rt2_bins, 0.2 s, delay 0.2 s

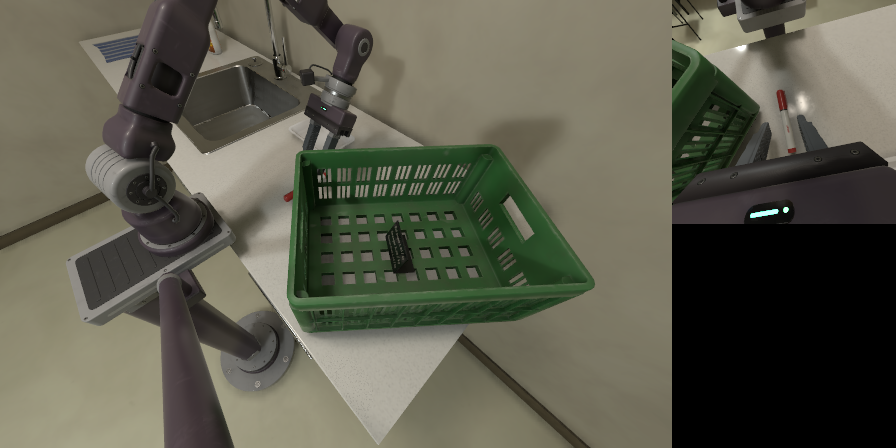R 425 -23 71, -51 0 -86, 0 100 0, 46. Camera 159 -406 466, 39 43 -81, 74 -67 0

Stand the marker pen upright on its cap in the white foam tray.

0 128 128 128 128 128 128 148
